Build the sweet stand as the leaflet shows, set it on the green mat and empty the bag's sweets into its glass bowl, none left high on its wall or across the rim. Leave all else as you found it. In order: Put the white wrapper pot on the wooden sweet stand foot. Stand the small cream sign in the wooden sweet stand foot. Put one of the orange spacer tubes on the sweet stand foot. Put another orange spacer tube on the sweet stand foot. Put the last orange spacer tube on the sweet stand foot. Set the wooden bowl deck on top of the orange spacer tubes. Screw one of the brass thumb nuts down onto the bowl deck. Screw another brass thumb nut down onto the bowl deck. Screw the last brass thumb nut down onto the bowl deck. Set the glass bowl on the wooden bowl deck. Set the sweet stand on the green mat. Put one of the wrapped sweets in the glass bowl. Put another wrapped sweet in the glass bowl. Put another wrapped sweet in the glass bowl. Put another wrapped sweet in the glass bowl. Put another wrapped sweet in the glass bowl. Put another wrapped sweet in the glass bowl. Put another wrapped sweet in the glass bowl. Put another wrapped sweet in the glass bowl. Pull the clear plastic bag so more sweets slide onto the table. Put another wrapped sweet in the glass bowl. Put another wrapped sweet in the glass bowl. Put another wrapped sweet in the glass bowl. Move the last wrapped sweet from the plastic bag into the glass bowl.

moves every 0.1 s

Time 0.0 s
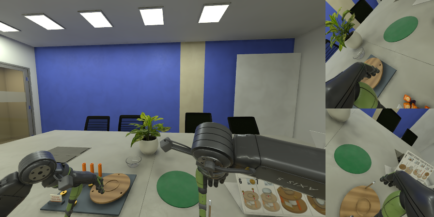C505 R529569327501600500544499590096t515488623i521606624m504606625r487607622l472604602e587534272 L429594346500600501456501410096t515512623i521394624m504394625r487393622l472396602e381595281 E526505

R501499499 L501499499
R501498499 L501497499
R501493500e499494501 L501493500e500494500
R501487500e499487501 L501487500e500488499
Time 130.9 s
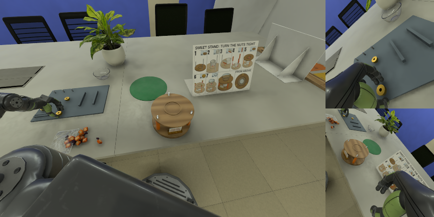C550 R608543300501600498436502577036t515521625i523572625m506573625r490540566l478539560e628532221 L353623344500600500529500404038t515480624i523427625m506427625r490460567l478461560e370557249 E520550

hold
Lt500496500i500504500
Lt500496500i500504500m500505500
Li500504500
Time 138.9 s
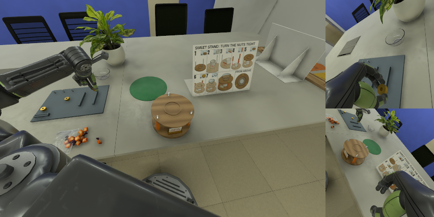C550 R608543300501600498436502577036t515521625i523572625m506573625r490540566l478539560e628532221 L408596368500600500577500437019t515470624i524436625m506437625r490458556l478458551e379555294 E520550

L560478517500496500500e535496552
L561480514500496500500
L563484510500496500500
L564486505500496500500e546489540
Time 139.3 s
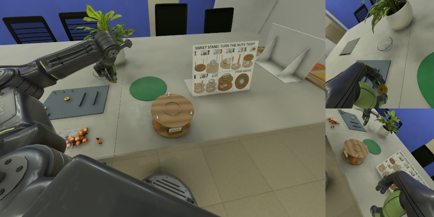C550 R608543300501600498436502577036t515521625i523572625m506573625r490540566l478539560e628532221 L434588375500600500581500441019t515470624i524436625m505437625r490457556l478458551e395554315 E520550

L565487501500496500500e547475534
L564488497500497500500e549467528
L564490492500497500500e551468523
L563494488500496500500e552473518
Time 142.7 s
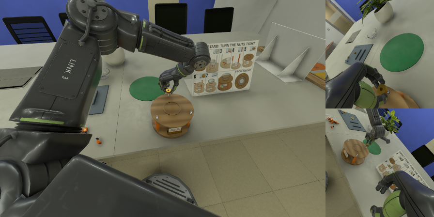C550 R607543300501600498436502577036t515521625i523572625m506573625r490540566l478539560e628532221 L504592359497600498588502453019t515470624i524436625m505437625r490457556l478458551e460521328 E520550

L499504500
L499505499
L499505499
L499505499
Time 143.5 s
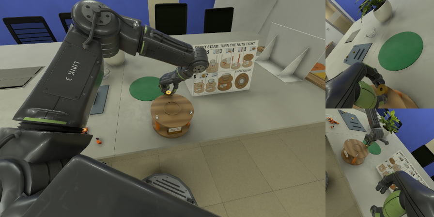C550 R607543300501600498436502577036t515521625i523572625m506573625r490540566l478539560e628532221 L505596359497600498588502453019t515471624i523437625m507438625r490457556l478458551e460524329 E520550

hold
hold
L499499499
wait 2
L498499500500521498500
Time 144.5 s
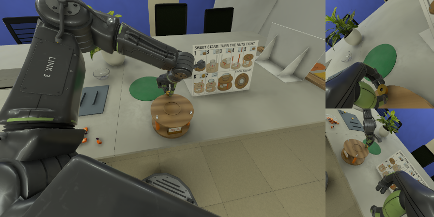C550 R607543300501600498436502577036t515521625i523572625m506573625r490540566l478539560e628532221 L505596359500600499548499412019t516472625i523437625m506438624r490457556l478458551e444520328 E520550

L499498501500551499500t499486496e453505495
L499498501501551499500m500507497
L499498501501551499500e456511492
L499498501500547499500
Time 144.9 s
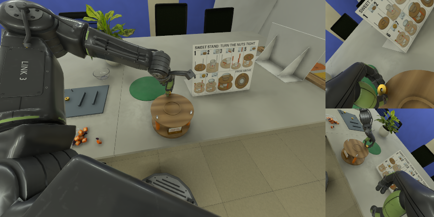C550 R608543300501600498436502577036t515521625i523572625m506573625r490540566l478539560e628532221 L505596359499600500465499406019t516472625i523437625m506438625r490457556l478458551e425523326 E520550

L499498501500543499500
L499498501500540499500
L500498501500537499500
L500498501500535499500
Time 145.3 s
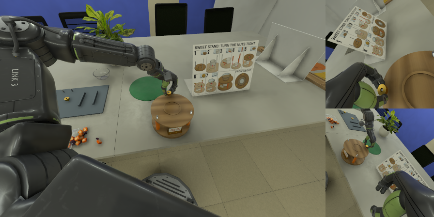C550 R608543300501600498436502577036t515521625i523572625m506573625r490540566l478539560e628532221 L505596359499600500418499443019t516472625i523437625m506438625r490457556l478458551e415529324 E520550

L500498501499535498500
L500498501499536498500
L500498501500537499500
L500498501500541499500
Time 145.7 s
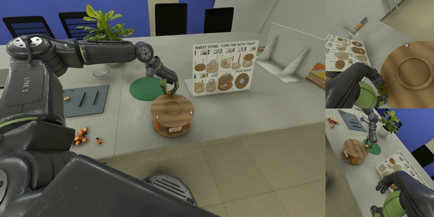C550 R608543300501600498436502577036t515521625i523572625m506573625r490540566l478539560e628532221 L505596359499600500400499493019t516472625i523436625m506438625r490457556l478458551e415539327 E520550

L500498500499547499500t497486496m500506497e528518515
L501498500499551499500
L501498499499552499500
L501498499499552499500e550507512
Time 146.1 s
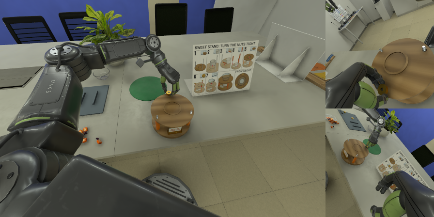C550 R608543300501600498436502577036t515521625i523572625m506573625r490540566l478539560e628532221 L505596359500600501421499561019t516471624i523436625m506438625r490457556l478458551e429547333 E520550

L500498499499552499500
L500498498499552500500
L500499498499550500500e552500501
L500498498499534500500
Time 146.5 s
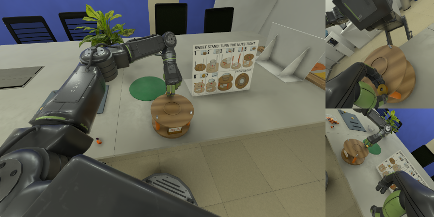C550 R608543300501600498436502577036t515521625i523572625m506573625r490540566l478539560e628532220 L505596359500600500484500599019t515471624i523436625m506437625r490457556l478458551e450548335 E520550

L500498498499514500500
hold
L500498498
Lt498489497i500505498m500506498
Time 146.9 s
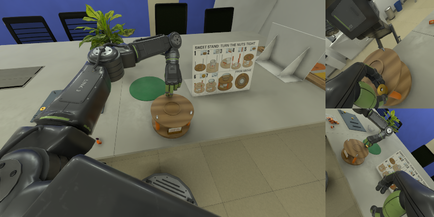C550 R607543300501600498436502577036t515521625i523572625m506573625r490540566l478539560e628532220 L505596358500600500496500600019t515471624i523436625m506437625r490457556l478458551e454548335 E520550

Lt499495499i500502499m500503499
L500498498500499500500t500501500i500499500m500499500
L500498498500498500500t500503500i499497500m500497500
L500499499500496500500t500504500i499495501m500495500
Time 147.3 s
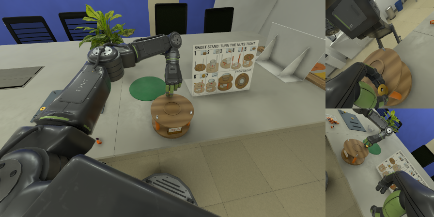C550 R608543300501600498436502577036t515521625i523572625m506573625r490540566l478539560e628532220 L505596358500600500495500600023t515474625i524435625m506436625r490457556l478458551e453548335 E520550

L499499500500482500500t500511499i500488500m500488500r500502504l500502502
L498499501500463501500t500509499l500501503
L497499501500452501500t500506500i501493500r500502507l501502506e454497498
L497499501500448500500r500500504
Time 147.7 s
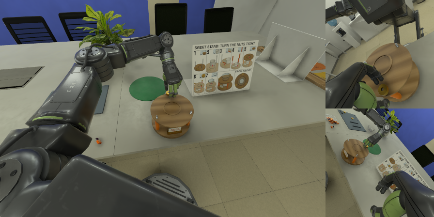C550 R607543300501600498436502577036t515521625i523572625m506573625r490540566l478539560e628532220 L505596359499600500451499587044t515483624i524424625m506425625r490459560l478460554e441548335 E520550

L498498501500448500500r500500504l500500503
L499498500500449500500l500500502e454491488
L499498500500449500500r500500502l500500502
L499498500501451500500
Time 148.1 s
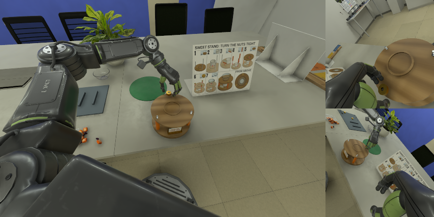C550 R608543300501600498436502577036t515521625i523572625m506573625r490540566l478539560e628532220 L505596359499600500408499539044t515483625i524423626m506424625r490459564l478460558e422544330 E520550

L499499499501454499500r500501501e475480486
L499499499501459499500r500501501e485472487
L499499499500463500500
L499498499500465500500r500500501
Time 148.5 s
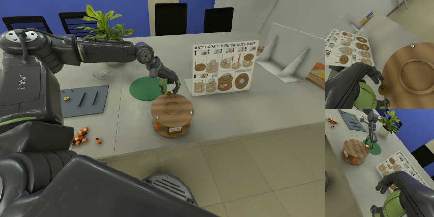C550 R608543300501600498436502577036t515521625i523572625m506573625r490540566l478539560e628532221 L505596359499600500405499469044t515483625i524423626m506424625r490460565l479460559e415533325 E520550

L499499499500466500500
L499499499500465500500e506491500
L499499500500462500500e509501505
L500499500500458500500
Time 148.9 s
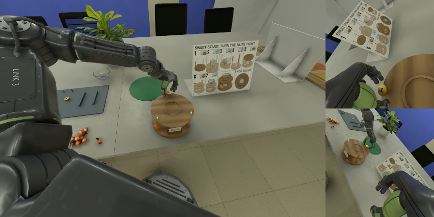C550 R608543300501600498436502577036t515521625i523572625m506573625r490540566l478539560e628532221 L505596359500600499434499425044t515483625i524423626m506424625r490460566l479460559e417529325 E520550

L500499500500454501500
L500499500501450501500
L500499499501449501500e546488508
L499499499500449501500
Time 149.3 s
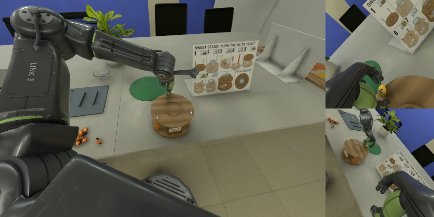C550 R608543300501600498436502577036t515521625i523572625m506573625r490540566l478539560e628532221 L505596359500600500498500400044t515483625i524423626m506424625r490460566l479460559e432525328 E520550

L499499500500449501500e549494504
L499500499500448501500
L499500499499448501500
L499500498499449501500e540508502
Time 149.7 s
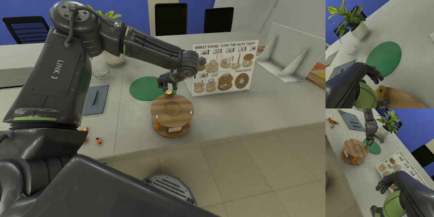C550 R608543300501600498436502577036t515521625i523572625m506573625r490540566l478539560e628532221 L505595360500600501560500420044t515483625i524423626m506424625r490460566l479460559e451524330 E520550

L499500498499463501500
L499499498500483501500
hold
L498499499
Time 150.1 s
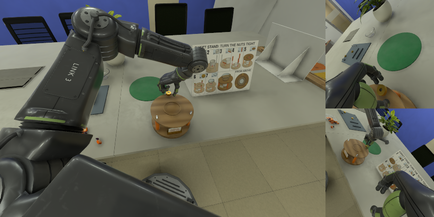C550 R607543300501600498436502577036t515521625i523572625m506573625r490540566l478539560e627532220 L505596359500600500588500453044t515483625i524423626m506424625r490460566l479460559e458526330 E520550

Lt500498500i500502500
Lt500494500i500506500m500504501
L500499498500501500500
L500499498500502500500t500495500i500506500m500504501
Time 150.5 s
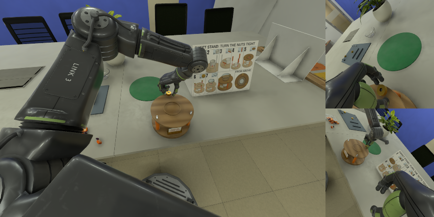C550 R607543300501600498436502577036t515521625i523572625m506573625r490540566l478539560e628532220 L505596359499600500588500453036t515479625i524428626m506427626r490460566l479460559e458526330 E520550

L499499499500502499500t500495500i500506500m500506500
L498499499500502499500t500496500i500506500m500506500
L498499499500502500500t500495500i500507500m500506500
L499499500500514500500t500495500i500507500m500506500
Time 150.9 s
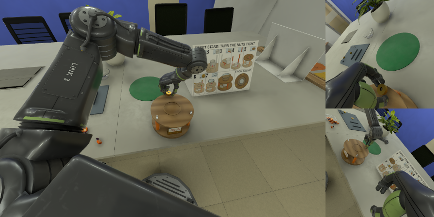C550 R607543300501600498436502577036t515521625i523572625m506573625r490540566l478539560e628532221 L505596359500600500587500450025t515474625i524434626m506433626r490460566l479460559e457526330 E520550

L499499500500534500500t500495500i500502500m500506500
L499499499500547499500t500495500i499500499m500501499e466491498
L499499499500550499500t500495498i499505498m500503498
L499499499500550499500t500490497i499509498m500505497r500500497l500500498
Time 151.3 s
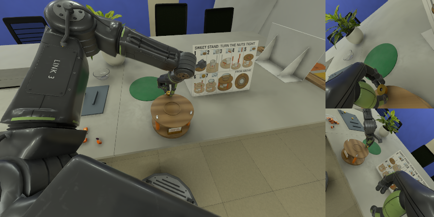C550 R607543300501600498436502577036t515521625i523572625m506573625r490540566l478539560e628532221 L505596359500600500551500414021t516472625i524436626m506435626r490460566l479460559e445523330 E520550

L498498500500551499500t500486495i499511497m500508497e452502494
L498498499500551499500l501500497
L498498499500550499500t501485496r500500497
L498498500500547499500l501499498e460513492
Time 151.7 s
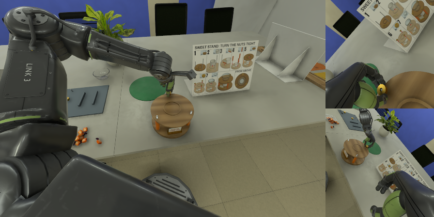C550 R608543300501600498436502577036t515521625i523572625m506573625r490540566l478539560e628532220 L505596359499600500469499405019t516471624i525438626m506436625r490460563l479460556e424526327 E520550

L498498500500544499500r500500497l500500498
L498498500500540499500
L498498500500538499500t500486496r500500497l500500498
L498498501499535499500
